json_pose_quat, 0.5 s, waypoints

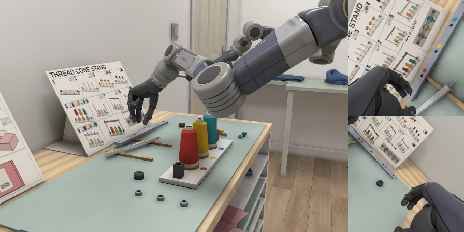R 488 -290 169, 0 0 -100, 98 20 0, 41, tips 15 19 125, 24 75 125, 6 75 125, -10 40 66, -21 39 60. L 633 86 99, 9 30 -95, -95 31 0, 23, tips 15 -28 124, 24 -65 126, 6 -66 125, -10 -41 66, -22 -39 60. Base. Camera 117 961 372, 40 -88 -25, -91 -42 0
{"right": {"position": [0.488, -0.290, 0.169], "rotation": [0.001, -0.634, -0.773, 0.000], "gripper": 0.041, "thumb": [0.015, 0.019, 0.125], "index": [0.024, 0.075, 0.125], "middle": [0.006, 0.075, 0.125], "ring": [-0.010, 0.040, 0.066], "little": [-0.021, 0.039, 0.060]}, "left": {"position": [0.633, 0.086, 0.099], "rotation": [0.125, -0.582, 0.798, 0.094], "gripper": 0.023, "thumb": [0.015, -0.028, 0.124], "index": [0.024, -0.065, 0.126], "middle": [0.006, -0.066, 0.125], "ring": [-0.010, -0.041, 0.066], "little": [-0.022, -0.039, 0.060]}, "base": [0.000, 0.000, 0.000]}

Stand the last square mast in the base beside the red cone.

{"right": {"position": [0.489, -0.290, 0.169], "ring": [-0.010, 0.040, 0.067], "little": [-0.021, 0.038, 0.059]}, "left": {"position": [0.634, 0.085, 0.037], "rotation": [0.143, -0.577, 0.797, 0.105], "thumb": [0.015, -0.027, 0.124], "little": [-0.021, -0.040, 0.060]}}
